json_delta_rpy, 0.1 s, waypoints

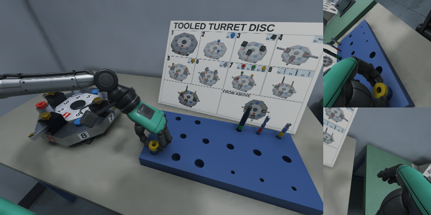R 373 -401 306, 0 1 -100, 90 -43 0, 96, tips 15 -12 123, 21 106 124, 4 106 125, -13 107 122, -28 104 102. L 371 135 41, 1 1 -100, 1 100 1, 24, tips 15 -27 124, 23 -66 125, 6 -67 125, -10 -40 60, -21 -39 54. Base. Head 17 32. Camera 152 27 387, 72 25 -64, 29 -96 -4

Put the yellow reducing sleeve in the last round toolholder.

{"right": {"position": {"x": -0.3, "y": -0.3, "z": 0.5}, "rotation": {"roll": -0.1, "pitch": 0.0, "yaw": 0.0}}, "left": {"position": {"x": 2.0, "y": 1.4, "z": 27.3}, "rotation": {"roll": -0.1, "pitch": 0.4, "yaw": 0.0}, "grip": 0.10, "thumb": {"thumb_x": 1.8, "thumb_y": -19.2, "thumb_z": -6.2}, "index": {"index_x": -0.5, "index_y": 9.2, "index_z": -2.3}, "middle": {"middle_x": -0.2, "middle_y": 7.7, "middle_z": -2.7}, "ring": {"ring_x": -0.1, "ring_y": -0.6, "ring_z": -1.8}, "little": {"little_x": 0.1, "little_y": -0.9, "little_z": -1.6}}, "head": {"pan": -0.9, "tilt": 0.1}}
